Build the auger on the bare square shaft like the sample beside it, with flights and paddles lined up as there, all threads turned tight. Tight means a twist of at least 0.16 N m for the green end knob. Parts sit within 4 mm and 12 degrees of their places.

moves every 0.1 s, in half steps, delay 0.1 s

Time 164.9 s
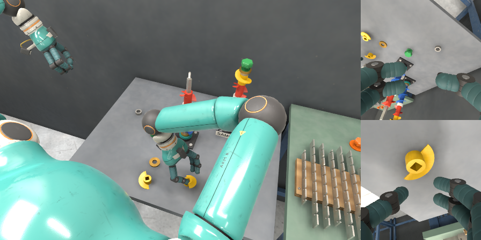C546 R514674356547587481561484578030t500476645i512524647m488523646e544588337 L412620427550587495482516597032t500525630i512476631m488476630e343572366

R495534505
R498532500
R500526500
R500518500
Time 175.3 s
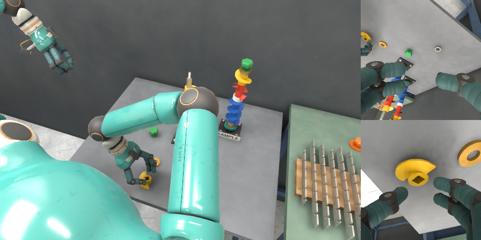C546 R478681359549587490543486589031t500475645i512523646m488523647e512593349 L412620427550587495482516597032t500525630i512476631m488476630e343572366

R500518500e492502502
R500508500e500504500
Re502502501
hold
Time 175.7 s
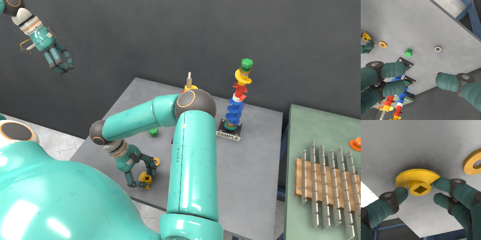C546 R478683359548587490543486589031t500475645i512523646m488523647e511594349 L412620427550587495482516597032t500525630i512476631m488476630e343572366

Rt500503500i500497500m500495499
Rt500504500i500496500m500494499
Ri500496500m500494499
Rt500504500i500496500m500496500
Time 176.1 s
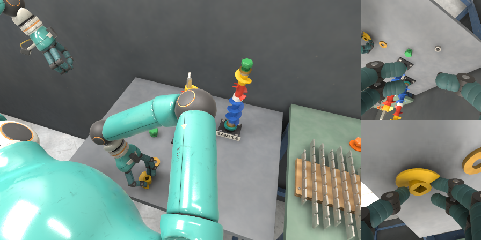C546 R478683359549587490543486589025t500478645i512521646m488519646e511594349 L412620427550587495483516597032t500525630i512476631m488476630e343572366

Rt500504500i500496500
Rt500501500i500499500
Rt500504499i500496499m500498499
Rt500507497i500494498m500495498
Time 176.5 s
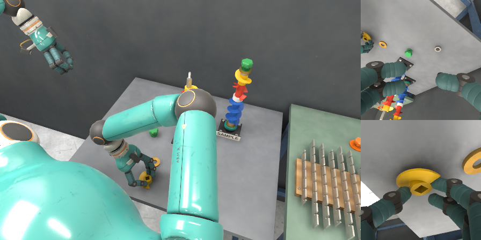C546 R478683359549587490543486589022t500479645i512520647m488516646e511594349 L412620427550587495482516597032t500525630i512476631m488476630e343572366

Rm500496498
Rt500508498i500491498m500495499
Rt500506498i500491497
Rm500498500
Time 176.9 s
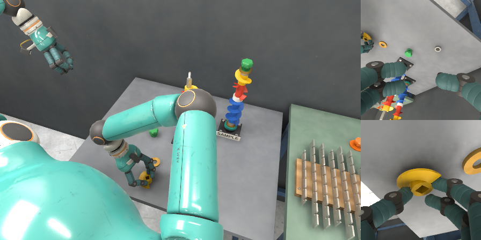C546 R478683359549587490543486589017t500482645i512520647m488511645e511594349 L412620427550587495482516597032t500525630i512476631m488476630e343572366

Rt500506498i500490497m500499500
hold
R500490500
R500478500
R502458500
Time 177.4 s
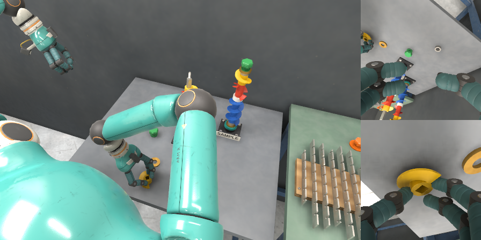C546 R478682359549587490543486589016t500482645i512520647m488510645e511593349 L412620427550587495483516597032t500525630i512476631m488476630e343572366

R504442499502498500500
R515420502502496500500
R526404504502494500500
R537396507502494500500e543430468
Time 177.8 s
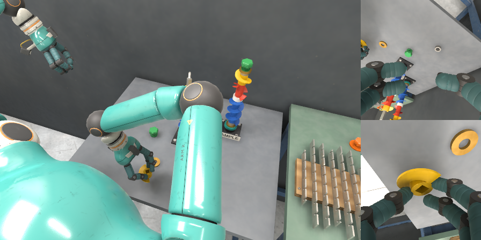C546 R480667359549587492541485590016t500482645i512520647m488510645e517582345 L412620427550586495483516597032t500525630i512476631m488476630e343572366

R542398510500494500500e544432464
R545398515500494500500
R548402517502494500500
R549402521502494500500
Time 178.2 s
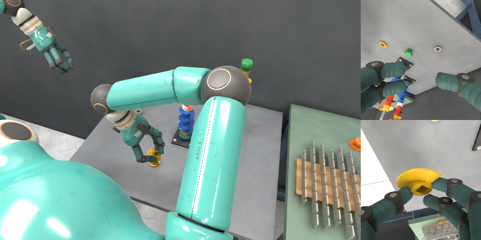C546 R488648361549587495538484591016t500482645i512520647m488510645e525571339 L412620427550586495482516597032t500525630i512476631m488476630e343572366

R548404525502494500500
R548404533502494500500
R547406538e518466466
R544410544500496498500e510470473
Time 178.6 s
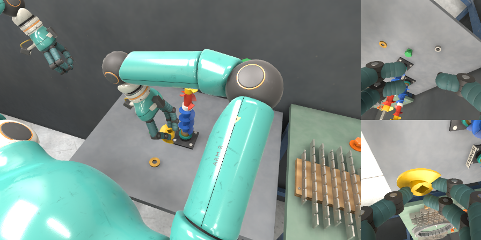C546 R499627366549587499534483593016t500482645i512520647m488510645e534563330 L412620427550586495483516597032t500525630i512476631m488476630e343572366

R542412551501496498500e501478481
R541416562502496500500e492484492
R536422569502496500500e480490501
R529432581502496500500e461498516
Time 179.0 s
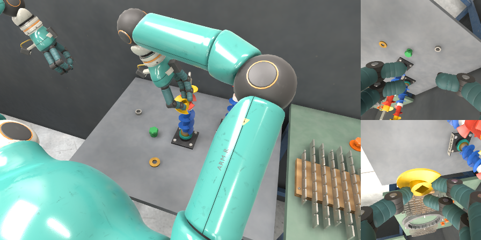C546 R508608377549587500531483593016t500482645i512520647m488510645e534558326 L412620427550587495482516597032t500525630i512476631m488476630e343572366

R521446590e443506529
R510464595501496498500
R499484593
R494506572
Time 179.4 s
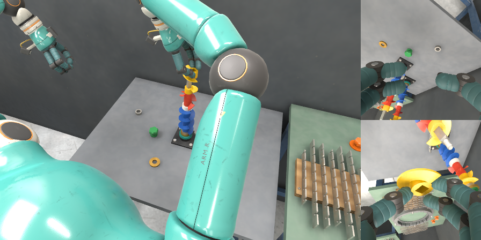C546 R513595395549587501529482594016t500482645i512520647m488510645e523559332 L412620427550587495482516597032t500525630i512476631m488476630e343572366

R493520545
R497518521
hold
hold
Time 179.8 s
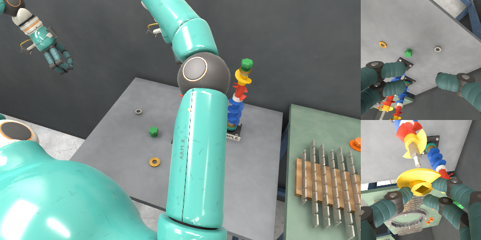C546 R513598406549587501529482594016t500482645i512520647m488510645e512565338 L412620427550587495482516597032t500525630i512476631m488476630e343572366

hold
R499514502502500501500
R497530505i500489497
R499538504
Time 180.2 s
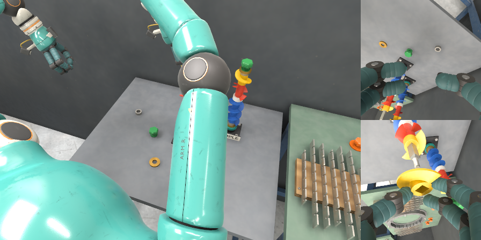C546 R512600406549587503529481594016t500482645i512520647m488510645e514566339 L412620427550587495482516597032t500525630i512476631m488476630e343572366

R499538502
R498538500
R500538498
R502540500e516508500
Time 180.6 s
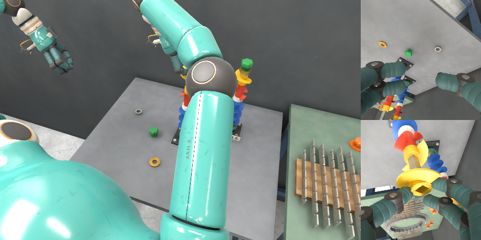C546 R512607407549587503529481594016t500482645i512520647m488510645e516568339 L412620427550587495482516597032t500525630i512476631m488476630e343572366

R500542500
R498536500
R500528500t500505499i500492497
R500514500t500502500i500497499
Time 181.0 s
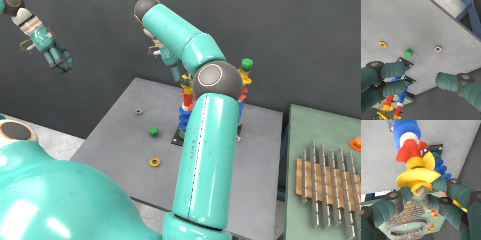C546 R512616407549587503529481594016t500482645i512520647m488510645e519570340 L412620427550587495482516597032t500525630i512476631m488476630e343572366

Rt500499500i500501500m500501500
Rt500498500i500502500m500502500
Rt500497500i500503500m500504500
Rt500496500i500504500m500505500
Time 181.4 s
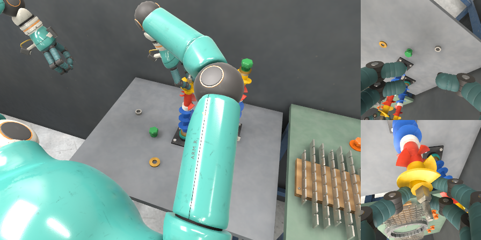C546 R512617407549587503529481594019t500480645i512522647m488511645e520571340 L412620427550587495482516597032t500525630i512476631m488476630e343572366

Rt500495500m500510501
Ri500501500m500510502
Rt500497500
Rt500497500m500504501
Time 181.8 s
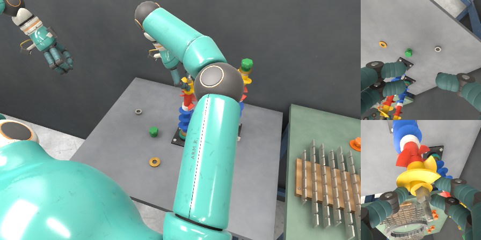C546 R512617407549587503529481594030t500475645i512525647m488519646e520571340 L412620427550587495482516597032t500525630i512476631m488476630e343572366

Rm500502500
hold
Rm500501500
hold
hold
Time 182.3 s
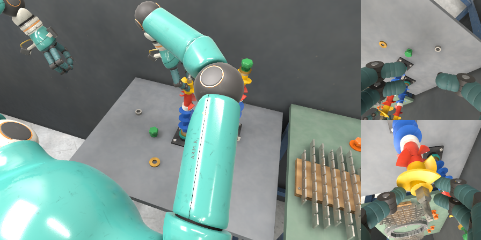C546 R512617407549587503529481594034t500473645i512525647m488524646e520571340 L412620427550587495482516597032t500525630i512476631m488476630e343572366

R497492503t500501500 L516510504501488504500t500499500i500501500m500501500
R491482504 L536522511500476508500t500496499i500503499m500503499
R477474508t500502500 L556536517499462513500t500499500i500501500m500501500
R464474513500498500500 L565550521498450517500
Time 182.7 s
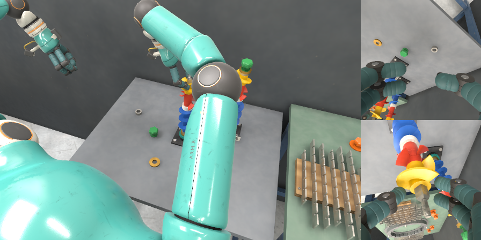C546 R511615407549587503529481594034t500473645i512525647m488524646e518571341 L416622428548588499474515595030t500524629i512477631m488476630e344571368

R453478518500494500500 L569560521497446519500
R449484517500488500500 L569562520496446517500
R456490507500484500500 L558556518495452514500
R467494494502480500500 L544544518497458511500
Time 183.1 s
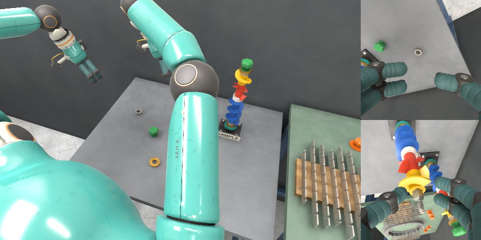C546 R502611410548587504525482595033t500474645i512525647m488524646e507572342 L430634432534593511439512579029t500524629i512477631m488477630e350578382

R476496486500480500500 L540540519498462509500e540628583
R486498469500474500500e542468479 L546546517496458509500e558602572
R493500450500466500500 L550556516493454512500e572584564
R507502432500460500500 L554562517491452513500
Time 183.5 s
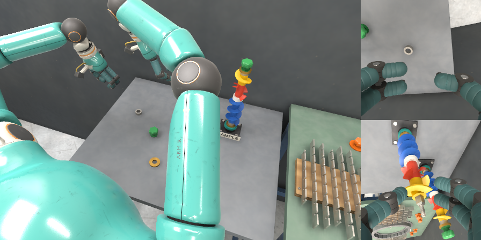C546 R496610408547587513508481598033t500475645i512525647m488524646e511567340 L439644436523596516418510556029t500524629i512477631m488477630e358604399

R522506424498454500500 L554566517488450511500
R537508418498450499500 L552572518488448509500
R551506417498448499500 L550576518488446509500
R561508416498448499500 L550578516485446508500
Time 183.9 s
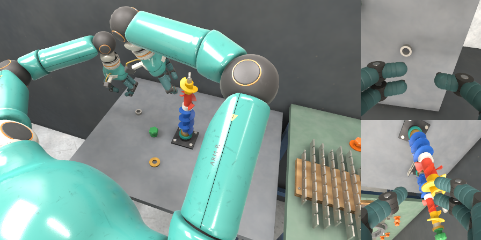C546 R500611393542587528476481595033t500475645i512525647m488524646e533561329 L450659439509599513403506522029t500524629i512477631m488477630e376618410

R571508422498450499500e617512410 L545580515485446506500
R579508428498452499500e611520400 L536574513486450503500
R585508437498456499500e603532393 L523558509490462502500
R591508444498458500500e591540386 L512536505494478501500
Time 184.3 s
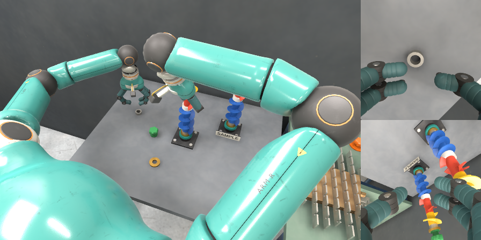C546 R514612376529586541442482579033t500475645i512525647m488524646e558563310 L460676442501600503402501483029t500524629i512477631m488477630e391629413

R595508451498462500500e578544379 L504518501496490501500
R599510458500466498500e562546379
R600512462500472498500e545544385
R596516463500476500500
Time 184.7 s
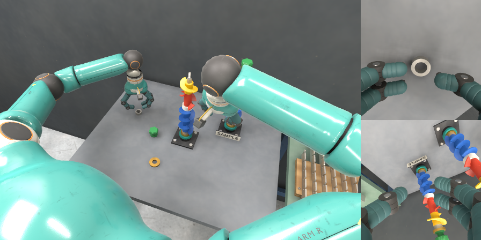C546 R534614365517586547422483560033t500475645i512525647m488524646e575572284 L462681442500600500404499472029t500524629i512477631m488477630e394632413

R592520464500480500500
R579524463500486498500
R556518469500492498500
R531512478
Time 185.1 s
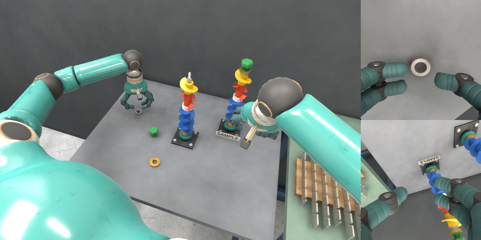C546 R553618356510586549414483548033t500475645i512525647m488524646e579581262 L461681442500600500404500472029t500524629i512477631m488477630e394632412

R512506491
hold
hold
R500500500
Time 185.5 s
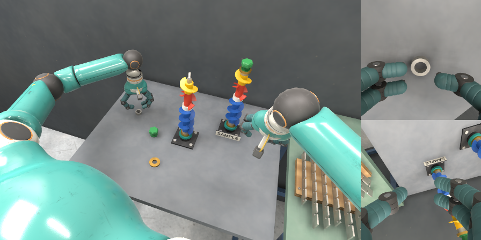C546 R557620353510586549413484546033t500475645i512525647m488524646e579582257 L461681442500600500404500472029t500524629i512477631m488477630e394632412

L499504502
L497518503501500498500
L497530503
L499532502
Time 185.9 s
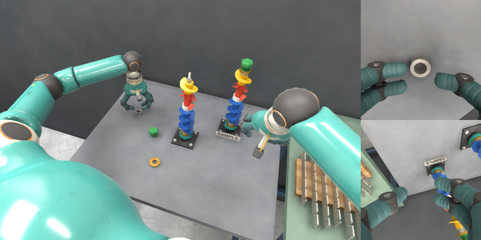C546 R557620353510586549413484546033t500475645i512525647m488524646e579582257 L461683443501600500404501472029t500524629i512477631m488477630e393632412

L500530500
L500524500
L500516500
hold
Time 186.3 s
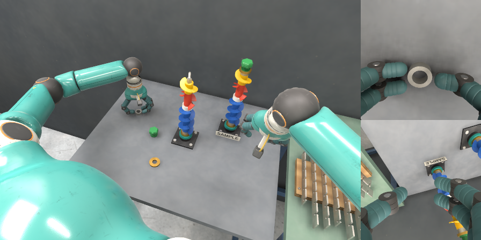C546 R557620353510587549413484547033t500475645i512525647m488524646e579582257 L461689443501600500404501472029t500524629i512477631m488477630e393635411

hold
Lt500499500i500502500m500502500
Lt500496500i500505500m500505500
hold
Lt500496500i500505500m500505500
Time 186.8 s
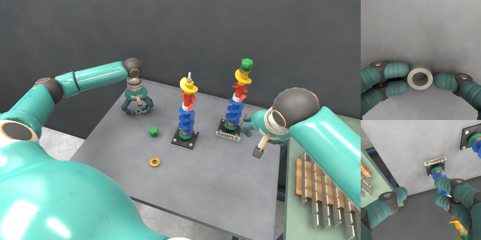C546 R557620353510586549413484547033t500475645i512525647m488524646e579582257 L461689443501600500404501472025t500522630i512480631m488480630e393635411

Lt500497500i500505500m500505500
Lt500501500i500501500m500501500
Lt500499498i500502499m500501499
Lt500496497i500503498m500502498
